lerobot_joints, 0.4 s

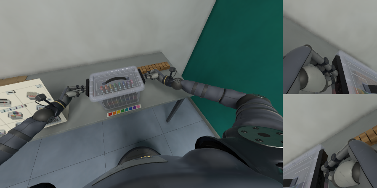R joints 41 59 -65 103 132 3 13, 583 -152 179, 23 94 -25, 97 -23 0, 0, tips 14 41 124, 24 48 125, 6 52 125, -10 41 61, -22 40 55. L joints 16 65 -38 107 49 -1 92, 561 232 179, 34 -90 -26, -94 -35 0, 0, tips 15 -42 124, 23 -50 125, 6 -50 125, -10 -41 60, -21 -40 55. Torso joints 684. Base. Camera 122 -17 626, 57 -14 -81, -24 -97 0
{"right_j1.pos": 41.3, "right_j2.pos": 59.0, "right_j3.pos": -65.4, "right_j4.pos": 102.6, "right_j5.pos": 131.6, "right_j6.pos": 2.8, "right_j7.pos": 13.2, "right_grip.pos": 0, "right_thumb_x.pos": 13.7, "right_thumb_y.pos": 41.4, "right_thumb_z.pos": 123.6, "right_index_x.pos": 23.7, "right_index_y.pos": 47.9, "right_index_z.pos": 124.9, "right_middle_x.pos": 6.2, "right_middle_y.pos": 52.1, "right_middle_z.pos": 124.7, "right_ring_x.pos": -9.5, "right_ring_y.pos": 41.2, "right_ring_z.pos": 60.6, "right_little_x.pos": -21.6, "right_little_y.pos": 39.9, "right_little_z.pos": 55.1, "left_j1.pos": 16.3, "left_j2.pos": 64.6, "left_j3.pos": -38.3, "left_j4.pos": 106.7, "left_j5.pos": 48.9, "left_j6.pos": -1.2, "left_j7.pos": 92.1, "left_grip.pos": 0, "left_thumb_x.pos": 14.9, "left_thumb_y.pos": -41.6, "left_thumb_z.pos": 124.3, "left_index_x.pos": 23.4, "left_index_y.pos": -50.3, "left_index_z.pos": 125.4, "left_middle_x.pos": 6.2, "left_middle_y.pos": -50.0, "left_middle_z.pos": 125.0, "left_ring_x.pos": -10.1, "left_ring_y.pos": -40.7, "left_ring_z.pos": 60.3, "left_little_x.pos": -21.1, "left_little_y.pos": -39.9, "left_little_z.pos": 54.6, "t1.pos": 683.8, "forward.pos": 0.0, "left.pos": 0.0, "turn_left.pos": 0.0}

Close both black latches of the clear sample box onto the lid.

{"right_j1.pos": 44.0, "right_j2.pos": 58.9, "right_j3.pos": -68.8, "right_j4.pos": 103.0, "right_j5.pos": 132.5, "right_j6.pos": 4.4, "right_j7.pos": 13.0, "right_grip.pos": 0, "right_thumb_x.pos": 14.7, "right_thumb_y.pos": 45.5, "right_thumb_z.pos": 122.3, "right_index_x.pos": 24.4, "right_index_y.pos": 50.1, "right_index_z.pos": 124.9, "right_middle_x.pos": 6.1, "right_middle_y.pos": 51.4, "right_middle_z.pos": 124.8, "right_ring_x.pos": -9.6, "right_ring_y.pos": 41.3, "right_ring_z.pos": 60.5, "right_little_x.pos": -21.5, "right_little_y.pos": 39.9, "right_little_z.pos": 55.0, "left_j1.pos": 15.3, "left_j2.pos": 63.0, "left_j3.pos": -36.6, "left_j4.pos": 107.1, "left_j5.pos": 48.2, "left_j6.pos": -2.7, "left_j7.pos": 91.6, "left_grip.pos": 0, "left_thumb_x.pos": 15.4, "left_thumb_y.pos": -46.5, "left_thumb_z.pos": 122.8, "left_index_x.pos": 23.0, "left_index_y.pos": -48.0, "left_index_z.pos": 124.9, "left_middle_x.pos": 6.0, "left_middle_y.pos": -48.2, "left_middle_z.pos": 124.8, "left_ring_x.pos": -10.3, "left_ring_y.pos": -40.8, "left_ring_z.pos": 60.2, "left_little_x.pos": -20.6, "left_little_y.pos": -39.9, "left_little_z.pos": 54.4, "t1.pos": 683.9, "forward.pos": -0.1, "left.pos": 0.0, "turn_left.pos": 0.0}
